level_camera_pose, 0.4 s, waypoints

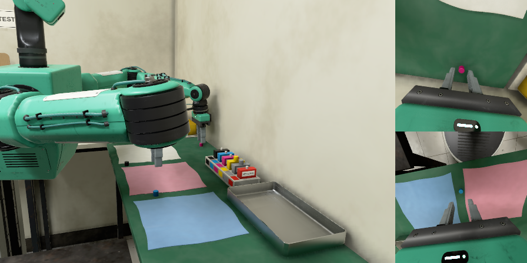R -111 317 892, 0 100 0, -34 0 94, 34. L 26 395 1400, 6 100 2, -33 0 94, 31. Base. Camera 428, 1 25 97, 100 -2 0
R472579473500600500466500594034 L506599600506600502467500594031 B500500500

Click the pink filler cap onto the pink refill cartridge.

L506603600
